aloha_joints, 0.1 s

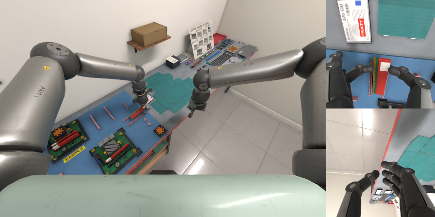R joints 104 31 -122 115 -72 -22 112, 539 -212 130, 36 -21 -91, 50 86 0, 5, tips 0 -12 145, 23 10 146, 0 11 147, -23 11 146. L joints 98 15 -131 78 -54 12 -159, 600 143 53, 3 3 -100, -70 -71 -4, 29, tips 0 25 129, 23 -89 140, 0 -21 131, -23 -90 139. Torso joints 775. Base. Head 0 54. Camera 129 0 691, 58 0 -81, 0 -100 0
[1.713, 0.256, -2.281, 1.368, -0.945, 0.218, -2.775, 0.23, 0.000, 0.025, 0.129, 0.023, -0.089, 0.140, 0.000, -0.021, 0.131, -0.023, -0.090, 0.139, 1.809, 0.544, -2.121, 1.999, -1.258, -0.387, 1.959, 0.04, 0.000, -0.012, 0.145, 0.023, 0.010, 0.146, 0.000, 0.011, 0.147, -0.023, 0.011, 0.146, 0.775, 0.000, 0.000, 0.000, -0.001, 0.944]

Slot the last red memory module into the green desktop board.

[1.713, 0.255, -2.281, 1.367, -0.946, 0.219, -2.775, 0.11, 0.000, 0.014, 0.124, 0.023, -0.085, 0.142, 0.000, -0.002, 0.121, -0.023, -0.086, 0.141, 1.809, 0.544, -2.121, 1.999, -1.258, -0.387, 1.959, 0.04, 0.000, -0.012, 0.145, 0.023, 0.011, 0.147, 0.000, 0.011, 0.147, -0.023, 0.011, 0.146, 0.775, 0.000, 0.000, 0.000, -0.001, 0.944]
